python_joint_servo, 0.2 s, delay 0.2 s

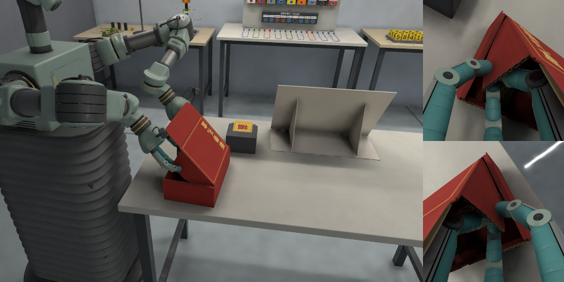R joints 107 24 -118 135 -165 100 63, 490 -97 910, 68 -1 -74, -67 -44 -60, 0, tips 0 -4 146, 9 5 146, -5 4 145. L joints 110 29 -122 136 -164 93 63, 492 127 908, 67 -1 -74, 66 -46 60, 0, tips 0 6 145, 10 -4 146, -4 -3 144. Torso joints 295. Base. Camera 761 -867 1469, -19 84 -50, 98 22 1
right.servo_j([1.864, 0.421, -2.055, 2.352, -2.872, 1.750, 1.093])
right.gripper.move(0.000)
right.move_thumb(0.000, -0.004, 0.146)
right.move_index(0.009, 0.005, 0.146)
right.move_middle(-0.005, 0.004, 0.145)
left.servo_j([1.912, 0.515, -2.132, 2.382, -2.862, 1.623, 1.095])
left.gripper.move(0.000)
left.move_thumb(0.000, 0.006, 0.145)
left.move_index(0.010, -0.004, 0.146)
left.move_middle(-0.004, -0.003, 0.144)
torso.move(0.295)
base.move(0.000, 0.000, 0.000)

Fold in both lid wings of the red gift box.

right.servo_j([1.863, 0.422, -2.053, 2.350, -2.867, 1.746, 1.091])
right.gripper.move(0.063)
right.move_thumb(0.000, -0.045, 0.147)
right.move_index(0.037, 0.021, 0.147)
right.move_middle(-0.039, 0.025, 0.147)
left.servo_j([1.910, 0.514, -2.131, 2.379, -2.857, 1.619, 1.093])
left.gripper.move(0.021)
left.move_thumb(0.000, -0.014, 0.132)
left.move_index(-0.018, 0.010, 0.125)
left.move_middle(0.019, 0.010, 0.125)
